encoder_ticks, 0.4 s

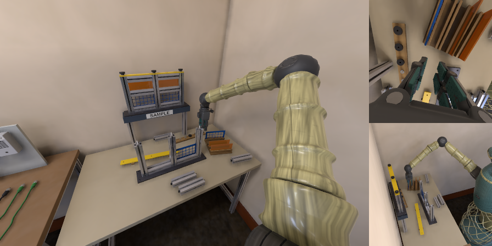R joints 142 47 9 87 131 61 -67, 749 -586 170, 0 1 -100, -95 30 1, 27. Torso joints 556. Base. Head -31 30. Camera 128 -48 679, 74 -44 -50, -51 -86 0
3666,2583,2153,3043,3534,2741,1280,27,556,0,0,2048,1696,2389

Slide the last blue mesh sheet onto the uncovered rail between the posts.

3666,2637,2121,2973,3519,2763,1232,26,555,0,0,2048,1696,2389
